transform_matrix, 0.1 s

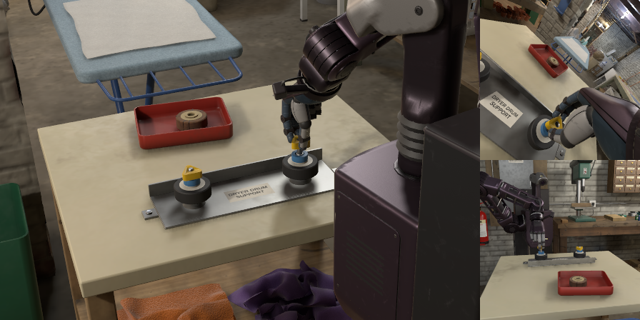R 410 -75 78, -1 0 -100, 98 -20 -1, 17, tips 13 23 104, 20 51 105, 5 54 106, -9 36 47, -18 35 42. Base. Camera -524 557 661, 76 -43 -48, -51 -86 -5
matrix: 0.204 0.979 -0.007 0.410 0.979 -0.204 0.004 -0.075 0.002 -0.007 -1.000 0.078; gripper: 0.017; thumb: 0.013 0.023 0.104; index: 0.020 0.051 0.105; middle: 0.005 0.054 0.106; ring: -0.009 0.036 0.047; little: -0.018 0.035 0.042
base: 0.000 0.000 0.000

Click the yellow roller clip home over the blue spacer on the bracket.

matrix: 0.204 0.979 -0.007 0.410 0.979 -0.204 0.004 -0.075 0.003 -0.008 -1.000 0.070; gripper: 0.002; thumb: 0.014 0.045 0.096; index: 0.018 0.040 0.101; middle: 0.005 0.040 0.099
